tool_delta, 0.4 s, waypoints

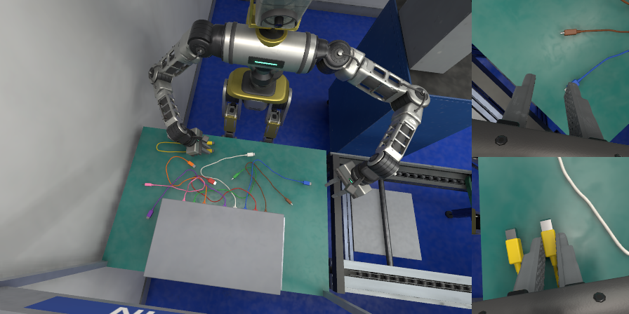R -95 946 386, 49 87 -1, 1 -1 -100, 14. L 384 781 169, -31 94 -15, -45 0 89, 34. Base. Camera 971, 4 94 35, 100 -4 0

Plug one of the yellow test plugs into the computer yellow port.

R542545447477499541486 L500500500 B500500500
